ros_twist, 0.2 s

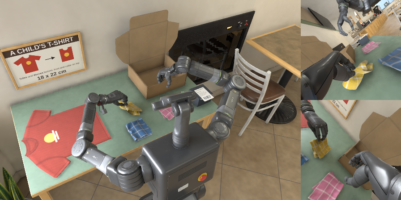R 519 -231 202, 0 0 -100, 97 26 0, 43, tips 15 18 124, 21 76 125, 4 76 125, -13 76 122, -28 78 109. L 588 -3 73, 0 -54 -84, -1 84 -54, 0, tips 14 -38 125, 22 -52 126, 4 -52 125, -13 -47 122, -28 -49 109. Base. Camera -365 417 1157, 60 -38 -71, -50 -87 4

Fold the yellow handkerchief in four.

right_twist: {linear: {x: 0.000, y: 0.000, z: 0.000}, angular: {x: 0.00, y: 0.00, z: 0.00}}
right_gripper: {position: 0.043}
right_thumb: {thumb_x: 0.000, thumb_y: 0.000, thumb_z: 0.000}
right_index: {index_x: 0.000, index_y: 0.000, index_z: 0.000}
right_middle: {middle_x: 0.000, middle_y: 0.000, middle_z: 0.000}
right_ring: {ring_x: 0.000, ring_y: 0.000, ring_z: 0.000}
right_little: {little_x: 0.000, little_y: 0.000, little_z: 0.000}
left_twist: {linear: {x: 0.000, y: 0.032, z: -0.032}, angular: {x: 0.07, y: -0.02, z: 0.00}}
left_gripper: {position: 0.000}
left_thumb: {thumb_x: 0.000, thumb_y: 0.000, thumb_z: 0.000}
left_index: {index_x: 0.000, index_y: 0.000, index_z: 0.000}
left_middle: {middle_x: 0.000, middle_y: 0.000, middle_z: 0.000}
left_ring: {ring_x: 0.000, ring_y: 0.000, ring_z: 0.000}
left_little: {little_x: 0.000, little_y: 0.000, little_z: 0.000}
cmd_vel: {linear: {x: 0.000, y: 0.000}, angular: {z: 0.00}}
